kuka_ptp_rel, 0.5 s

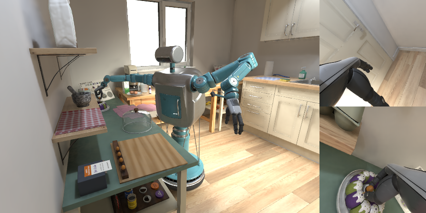R joints 112 108 -96 66 77 -54 16, 305 -819 150, -1 -1 -100, 58 -82 0, 7, tips 16 29 124, 16 58 126, 6 45 63. L joints 56 131 -54 134 71 -49 73, 350 532 209, 0 0 -100, -73 -68 0, 96, tips 15 12 123, 21 -106 124, 4 -106 125. Torso joints 177. Base. Camera 1147 751 556, -72 -63 -30, -65 76 -2

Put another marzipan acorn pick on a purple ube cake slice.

R: PTP_REL {A1 -0.14, A2 0.16, A3 0.35, A4 0.75, A5 -0.59, A6 -0.31, A7 0.65}
R: GRIP(0.0)
L: PTP_REL {A1 -0.18, A2 -0.38, A3 -0.19, A4 -0.52, A5 -0.04, A6 0.18, A7 -0.22}
SET_base({forward -40.2, left -83.3, turn_left 0.00})
